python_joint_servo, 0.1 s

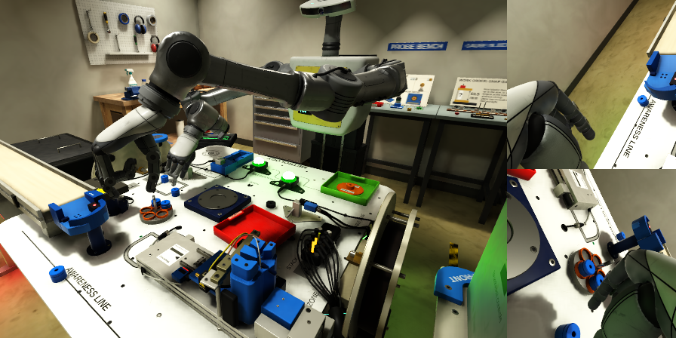R joints 51 56 -63 122 29 -77 46, 639 -206 67, 16 -30 -94, 89 45 0, 24, tips 14 23 134, 16 79 135, 7 47 80, -11 43 71. L joints 87 21 -48 40 64 -67 9, 897 85 235, 0 0 -100, -91 40 0, 26, tips 14 -22 134, 16 -80 136, 7 -47 80, -11 -44 72. Torso joints 712. Base. Camera 1055 521 450, -67 -62 -40, -68 74 0
right.servo_j([0.893, 0.978, -1.104, 2.135, 0.511, -1.336, 0.795])
right.gripper.move(0.024)
right.move_thumb(0.014, 0.023, 0.134)
right.move_index(0.016, 0.079, 0.135)
right.move_middle(0.007, 0.047, 0.080)
right.move_ring(-0.011, 0.043, 0.071)
left.servo_j([1.511, 0.368, -0.835, 0.699, 1.109, -1.171, 0.154])
left.gripper.move(0.026)
left.move_thumb(0.014, -0.022, 0.134)
left.move_index(0.016, -0.080, 0.136)
left.move_middle(0.007, -0.047, 0.080)
left.move_ring(-0.011, -0.044, 0.072)
torso.move(0.712)
base.move(0.000, 0.000, 0.000)

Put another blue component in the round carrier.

right.servo_j([0.888, 0.983, -1.122, 2.120, 0.498, -1.308, 0.801])
right.gripper.move(0.025)
right.move_thumb(0.014, 0.022, 0.134)
left.servo_j([1.511, 0.368, -0.835, 0.697, 1.109, -1.171, 0.154])
left.move_index(0.016, -0.081, 0.136)
left.move_ring(-0.011, -0.044, 0.071)
